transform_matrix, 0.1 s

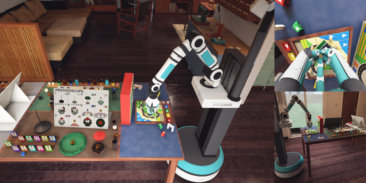R 523 139 865, 0 1 -100, 43 -90 -1, 6, tips 0 -11 146, 11 -4 147, 7 10 146, -6 9 147, -10 -3 146. Base. Camera 680 1213 1880, -3 -80 -60, -100 2 2
matrix: 0.904 0.427 0.000 0.523 0.427 -0.904 0.011 0.139 0.005 -0.010 -1.000 0.865; gripper: 0.006; thumb: 0.000 -0.011 0.146; index: 0.011 -0.004 0.147; middle: 0.007 0.010 0.146; ring: -0.006 0.009 0.147; little: -0.010 -0.003 0.146
base: 0.000 0.000 0.000

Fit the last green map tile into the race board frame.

matrix: 0.982 0.189 0.004 0.530 0.189 -0.982 0.002 0.075 0.004 -0.001 -1.000 0.864; gripper: 0.000; thumb: 0.000 0.002 0.139; index: -0.007 0.003 0.134; middle: -0.003 -0.005 0.135; ring: 0.005 -0.007 0.135; little: 0.007 0.002 0.135
